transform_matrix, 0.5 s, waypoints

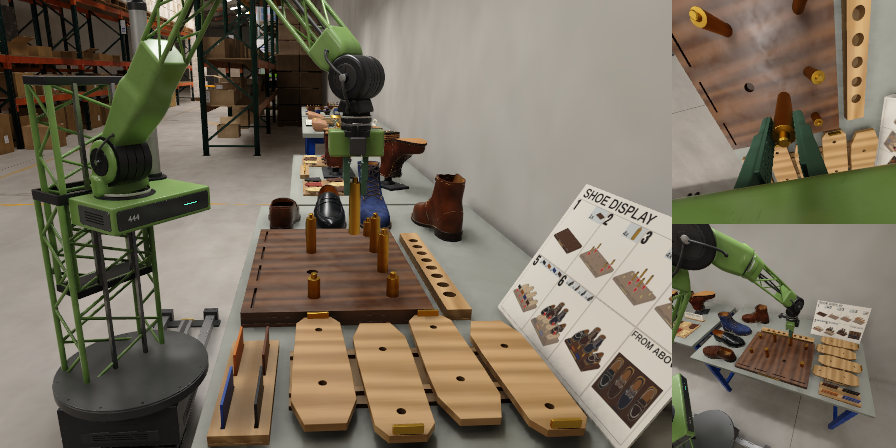R 857 5 215, 0 0 -100, 80 60 1, 24. Base. Camera 1383 -893 467, -51 81 -29, 84 54 1
matrix: -0.601 0.799 0.005 0.857 0.799 0.601 0.005 0.005 0.001 0.007 -1.000 0.215; gripper: 0.024
base: 0.000 0.000 0.000

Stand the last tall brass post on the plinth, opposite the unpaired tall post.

matrix: -0.601 0.799 0.002 0.777 0.799 0.601 -0.001 -0.031 -0.002 0.001 -1.000 0.152; gripper: 0.016
